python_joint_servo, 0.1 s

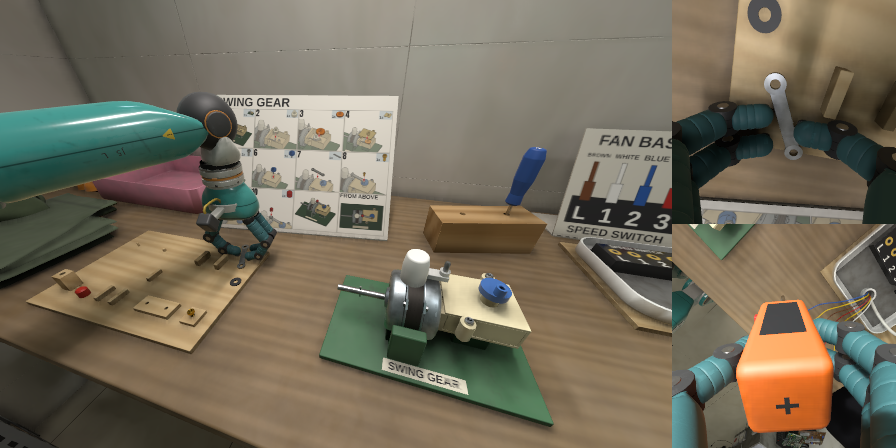R joints 84 100 -54 125 -69 94 -84, 341 -334 318, 2 1 -100, 67 -75 1, 35, tips 0 -26 145, 12 26 146, -12 27 147. L joints 53 37 -39 80 -126 95 129, 511 213 8, -1 0 -100, -2 100 0, 13, tips 0 15 130, 12 -15 131, -12 -15 130. Torso joints 474. Base. Head 5 32. Camera 197 8 287, 84 8 -53, 9 -100 0
right.servo_j([1.471, 1.752, -0.942, 2.181, -1.198, 1.642, -1.459])
right.gripper.move(0.035)
right.move_thumb(0.000, -0.026, 0.145)
right.move_index(0.012, 0.026, 0.146)
right.move_middle(-0.012, 0.027, 0.147)
left.servo_j([0.932, 0.653, -0.686, 1.400, -2.192, 1.652, 2.257])
left.gripper.move(0.013)
left.move_thumb(0.000, 0.015, 0.130)
left.move_index(0.012, -0.015, 0.131)
left.move_middle(-0.012, -0.015, 0.130)
torso.move(0.474)
base.move(0.000, 0.000, 0.000)
head.move(0.094, 0.560)

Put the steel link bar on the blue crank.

right.servo_j([1.473, 1.751, -0.940, 2.180, -1.197, 1.644, -1.459])
right.gripper.move(0.021)
right.move_thumb(0.000, 0.004, 0.132)
right.move_index(0.012, 0.000, 0.136)
right.move_middle(-0.012, 0.002, 0.138)
left.gripper.move(0.006)
left.move_thumb(0.000, 0.013, 0.130)
left.move_index(0.012, -0.010, 0.131)
left.move_middle(-0.012, -0.010, 0.130)
head.move(0.092, 0.559)
